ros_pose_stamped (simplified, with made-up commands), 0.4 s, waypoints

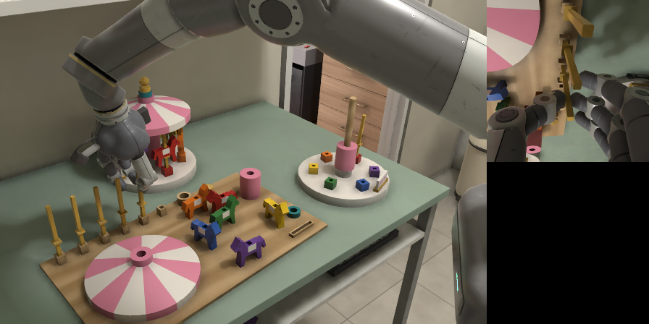R 751 -122 123, 1 -29 -96, 90 -42 13, 3, tips 0 -14 176, 30 22 178, 0 12 177, -30 22 178. Base. Camera 273 569 635, 29 -82 -50, -94 -34 1
pose: {position: {x: 0.7513, y: -0.1221, z: 0.1231}, orientation: {x: 0.838, y: 0.525, z: -0.076, w: 0.127}}
gripper: {position: 0.0033}
thumb: {thumb_x: 0.0000, thumb_y: -0.0145, thumb_z: 0.1760}
index: {index_x: 0.0303, index_y: 0.0215, index_z: 0.1784}
middle: {middle_x: 0.0000, middle_y: 0.0121, middle_z: 0.1767}
ring: {ring_x: -0.0303, ring_y: 0.0221, ring_z: 0.1783}
base: {forward: 0.0000, left: 0.0000, turn_left: 0.000}

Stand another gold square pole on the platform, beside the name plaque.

pose: {position: {x: 0.7509, y: -0.1232, z: 0.1508}, orientation: {x: 0.838, y: 0.525, z: -0.076, w: 0.127}}
gripper: {position: 0.0000}
thumb: {thumb_x: 0.0000, thumb_y: -0.0065, thumb_z: 0.1726}
index: {index_x: 0.0303, index_y: 0.0212, index_z: 0.1776}
middle: {middle_x: 0.0000, middle_y: 0.0035, middle_z: 0.1734}
ring: {ring_x: -0.0303, ring_y: 0.0219, ring_z: 0.1776}
